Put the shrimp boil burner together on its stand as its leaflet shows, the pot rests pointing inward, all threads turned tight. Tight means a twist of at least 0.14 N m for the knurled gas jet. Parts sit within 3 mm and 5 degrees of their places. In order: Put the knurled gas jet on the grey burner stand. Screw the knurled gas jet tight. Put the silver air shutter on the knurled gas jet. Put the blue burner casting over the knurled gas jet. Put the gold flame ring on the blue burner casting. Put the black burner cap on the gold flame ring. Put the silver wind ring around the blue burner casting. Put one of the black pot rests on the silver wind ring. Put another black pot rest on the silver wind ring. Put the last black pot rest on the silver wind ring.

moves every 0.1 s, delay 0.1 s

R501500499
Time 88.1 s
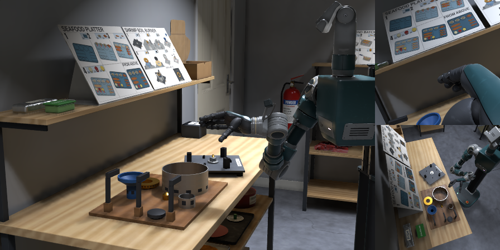C510 R521577636415534460449459575096t515488623i521606624m504606625r487607622l472604602e588625699

hold
Ri501500500r500489501l500498501
Ri502500500m501500500r500458494l502476507
Rm502500500r502436467l506446496
Rm502500500r503449447l507439468
Ri501500500r502476456l504462454
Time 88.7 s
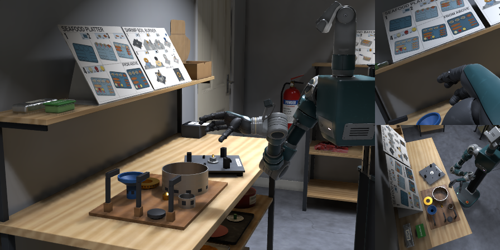C510 R521577636415534460449459575096t515488623i523605624m505606625r488563614l474578609e588625699

Rl502488463
Rl500500483
Ri500498501r500501495l501500494
R501495499t500506501i500491501m500494500
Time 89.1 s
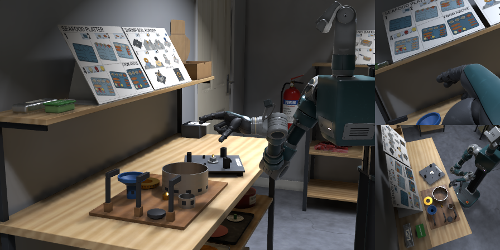C510 R521577636415534460449459576096t515488623i524605624m506606625r490539570l479539562e588625699

R501488499t500511501i500486501m500488500
R502485499t500511501i500488500m500488500
R502486499t500513500i500490499m500488500
R501490499t500513500i500489500m500488500
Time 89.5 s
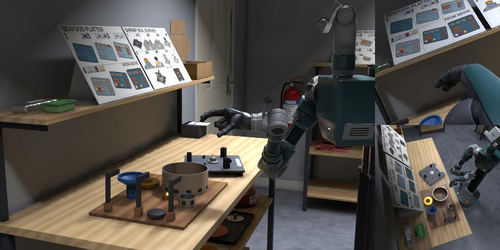C510 R521573636415534460449459575081t515498624i524592626m506596625r490540566l479539559e586624697

Rt500513500i500488500m500488500
Rt500513500i500487500m500488500
Rt500511500i500494500m500488500
Rt500509500i500495500m500495500
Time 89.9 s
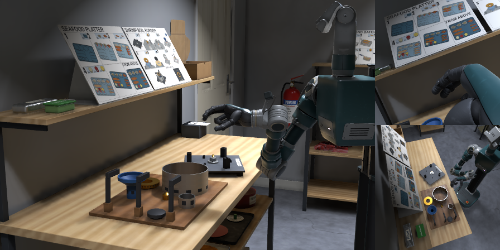C510 R521571636415534460449459576052t515513624i524578625m506581625r490540566l479539559e584624695

Rt500502500i500497500m500495500
Rt500502500
R502499498t500506499i500496500m500495499r500500499
Rt500502500i500499500m500499500r500499500
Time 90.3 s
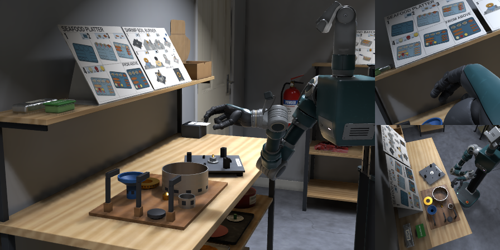C510 R521571636415534460449459576038t515520624i523573625m506574625r490540566l479539559e584624695

Rt500506499i500497499m500496499r500500499
Rt500498500i500502500m500501500r500500501
Ri500502500r500501500
hold
R501496499e498495502
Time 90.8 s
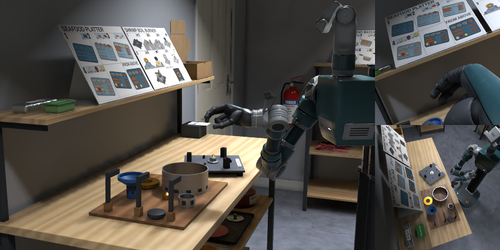C510 R522571636415534460449459576035t515522624i523572625m506572625r490540566l479539559e584624695

R501490499e498489502
R502483499e500483501
R502478499e500479500
R501474498e498477498
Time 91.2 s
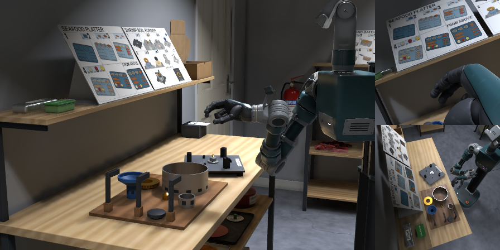C510 R522565636415534460449459575036t515522624i524572625m506572625r490541566l479539559e583619695

R501474499e498477498
R501476499e499478499
R501478499e500479501
R501479499e500479501
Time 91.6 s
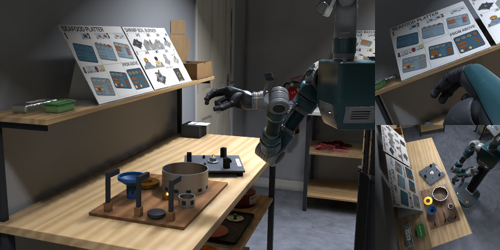C510 R522554636415534460449459575036t515522624i524573625m506572625r490541566l479539559e583609694

R502480499e500479501
R502480499e500480501
R501480499e501480501
R501479499e501480501
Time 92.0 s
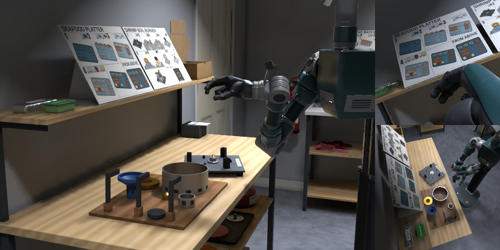C510 R522545636415534460449459576036t515522624i524573625m506572625r490541566l479539559e583600694

R501479499e500479501
R502478499e500479500
R502480499e501479501
R501484499e503481504
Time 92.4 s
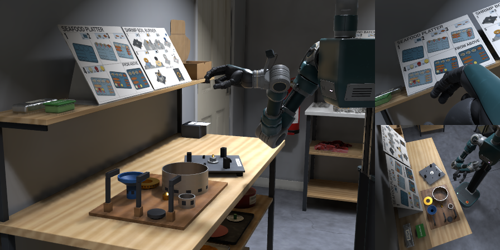C510 R522536636415534460449459576036t515522624i524573625m506572625r490541566l479539559e583591694

R501491498e503486505
Re502494503
R501499499
R501499499
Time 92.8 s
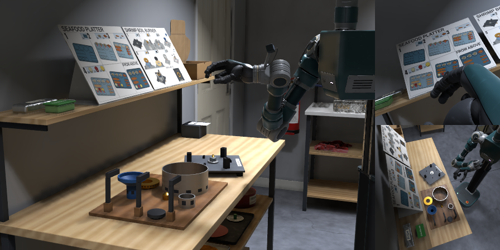C510 R522533636415534460449459576036t515522624i524573625m506572625r490541566l479539559e584585695

hold
hold
hold
R500503499503499499500
R496510499507498496500
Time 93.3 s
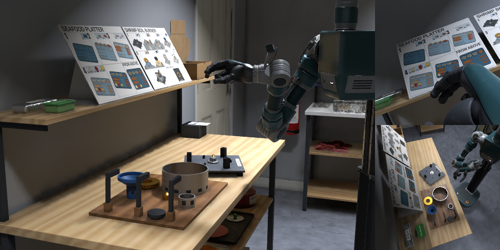C510 R522533636415534460448459575036t515522624i524573625m506572625r490541566l479539559e584585695

R492518501512497492500
R490526503517494489500
R490534505522492486500e502498521
R490540509525490484500e503497523
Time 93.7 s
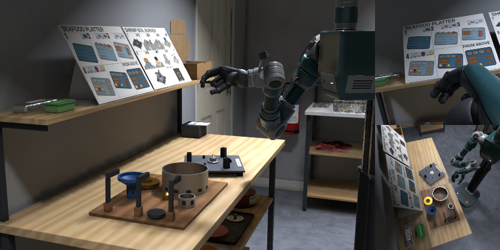C510 R518544637423553464438452562036t515522624i524573625m506572625r490541566l479539559e583584700

R491544512527488482500e503494527
R493545517528486480500e503491530
R497544521527483480500e504490531
R501541524525482480500e505489532
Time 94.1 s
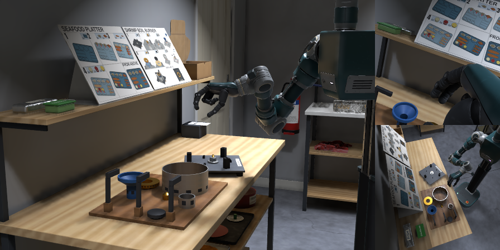C510 R515564644449583479415455528036t515522624i524573625m506572625r490541566l479539559e585582711

R505536526523481481500e505488531
R507531526520480482500e505487529
R508525525517481484500e505487527
R509518523514482487500e505487524
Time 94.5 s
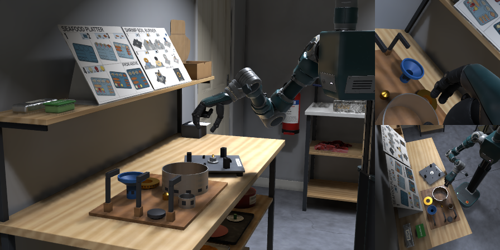C510 R517580657477597499403477490036t515522624i524573625m506572625r490541566l479539559e587577724

R509513520510484489500e505488521
R508509516507487491500e505490516
R507505511505491494500
R505503506503494496500
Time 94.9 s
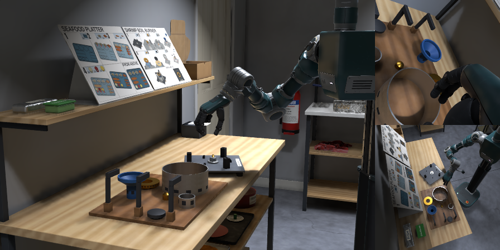C510 R521586666492599509406495466036t515522624i523573625m506572625r490541566l479539559e589572733

hold
R501500500
hold
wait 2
B502505500
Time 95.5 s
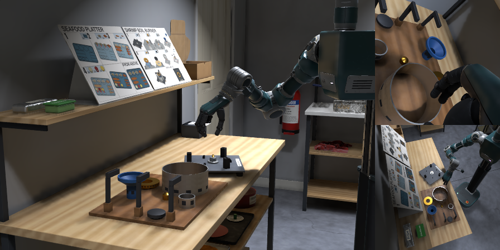C510 R522586667494599510407498463036t515522624i523573625m506572625r490541566l479539559e590571735

B508515500
B515529500
B521541500
B525549501
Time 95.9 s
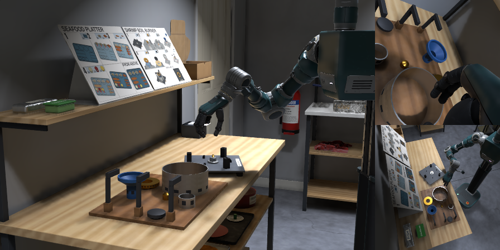C510 R520586662494599510407498463036t515522624i523573625m506572625r490541566l479539559e587571729

B526552501
B525550500
B523545499
B519536500
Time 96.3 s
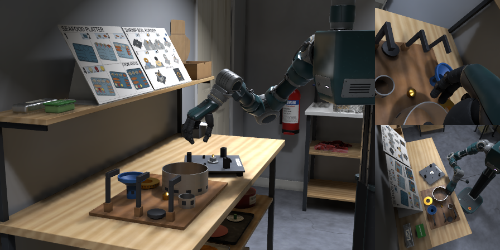C510 R509587638494599511407498463036t515522624i524573625m506572625r490541566l479539559e577571706

B513525500
B505511500
hold
hold
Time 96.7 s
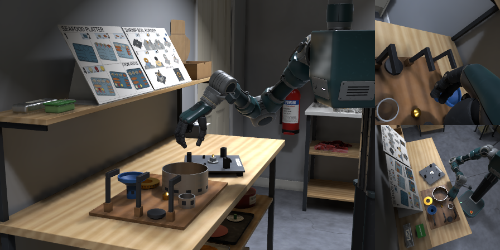C510 R504587626494599511407498463036t515522624i524573625m506572625r490541566l479539559e572571695

hold
hold
hold
hold
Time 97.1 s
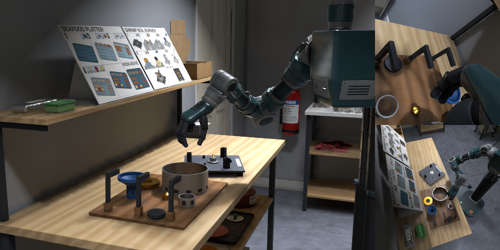C510 R505586628494599510407498463036t515522624i523573625m506572625r490541566l479539559e573571695

hold
hold
hold
R495510501
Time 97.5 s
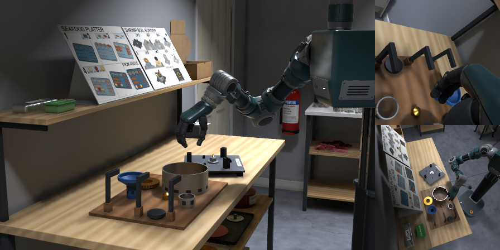C510 R505586627494599510407498463036t515522624i524573625m506572625r490541566l479539559e572571695

R488522504
R482533507
R478539509
R476542509
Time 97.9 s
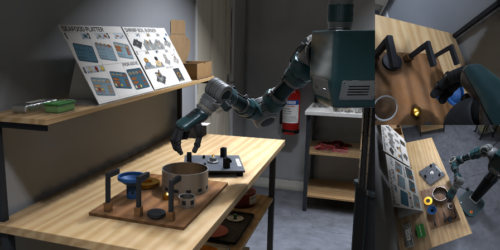C510 R500595629494599511407499463036t515522624i523573625m506572625r490541566l479539559e574572695

R476542509
R477542509
R478540509
R482532507
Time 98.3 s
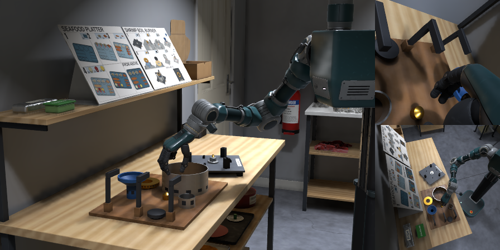C510 R489614633495599511407499463036t515522624i524573625m506572625r490541566l479539559e576575693

R488522505
R494511502
hold
hold
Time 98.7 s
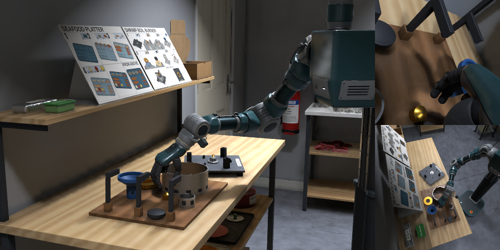C510 R483625636494599511407499463036t515522624i523573625m506572625r490541566l479539559e575576690

hold
R501508499
R502517498
R502518498
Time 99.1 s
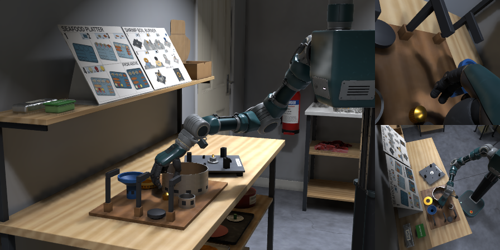C510 R483626636494599511407498463036t515522624i523573625m506572625r490541566l479539559e575577690

R501515499
R501513499
R502511499
hold
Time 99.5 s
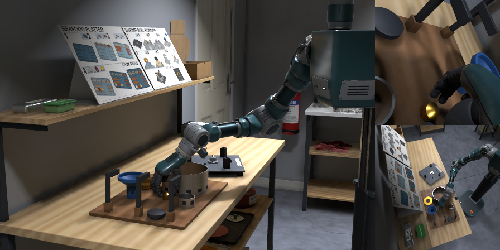C510 R483633636494599511407498463036t515522624i524573625m506572625r490541566l479539559e576579688

R501501499
hold
Rt500505500i500495500m500495500
Rt500510500i500490500m500490500
Rt500511500i500489500m500489500
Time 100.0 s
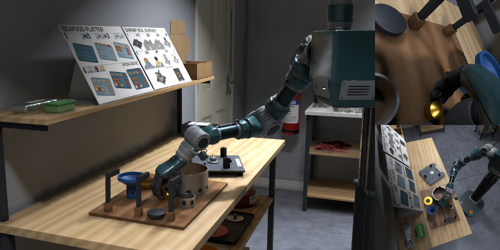C510 R484635636494599511407498463034t515522624i524572625m506571625r490541566l479539559e577579687

Rt500500501i500499500m501500500
Rt500502499i500501499m500500499r500500499l500500499
Rt501507497i499499499m500498498r500500497l500500497
Rl501500497
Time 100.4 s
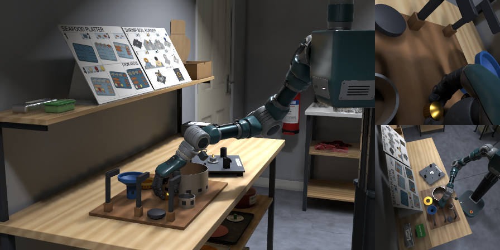C510 R483635636494599511407498463023t515528625i524565625m506566625r490541566l479539559e577579687

Rt500508498i500496499m500495498r500500497
R501495499t500503500i500497500m500496499r500500497l501501497
R501488499
R501482500r500500497
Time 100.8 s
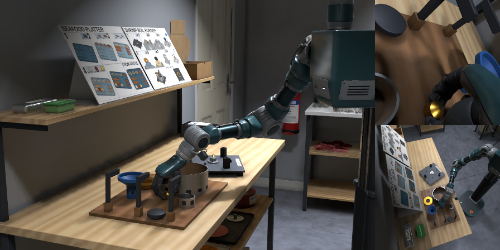C510 R484634636494599511407498463020t516530624i524564625m506565625r490541562l479539556e577579687

R501482500t500506499r500500497l500501498
R501487499
R501493498t500507498i500497499m500496499r500501498
Rt500508498i500496499r500501498l500501499
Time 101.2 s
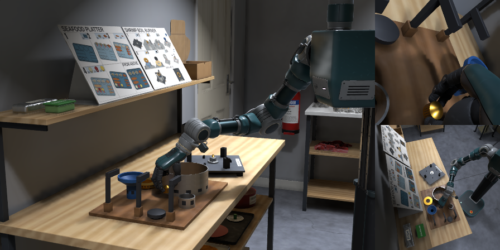C510 R483628636494599511407498463020t515529624i524564625m506565625r490541559l479540553e576577689

Rt500509498m500495499
Ri499496499r499501498l500501499
R501492500m500494498
R501479500r500501499
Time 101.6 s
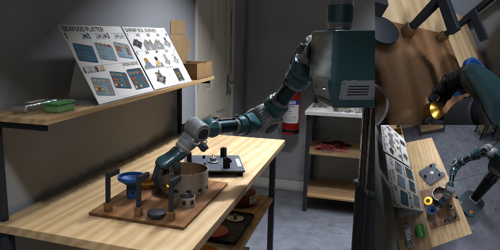C510 R483627636494599511407498463020t515530624i524564625m506565625r490542557l479542552e576577689

R503467502500499500500
R505460507500498500500
R511467520500496500500
R518482536500493500500
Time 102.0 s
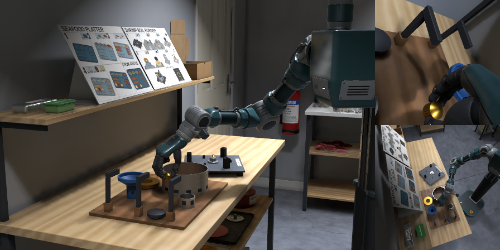C510 R484615637493599510408498461020t515529624i524564625m507565625r490542556l478542551e575574693

R522493546500491500500e526468544
R523498548500491500500
R523499548499491500500
R523500547499491499500
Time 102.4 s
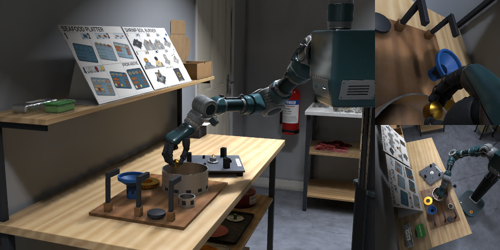C510 R492610656492599510413498451020t515529624i524564625m507565625r490542556l478542551e585561710

R523500548500491499500
R523501548500491500500
R523502548499491500500
R523502548499491500500
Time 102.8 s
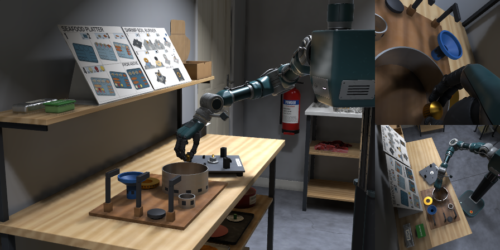C510 R502610677491599508421498439020t515529624i524564625m507565625r490542556l478542551e596542724

R522501548499491500500
R522502547499491500500
R523503547499490499500
R522503547500490499500
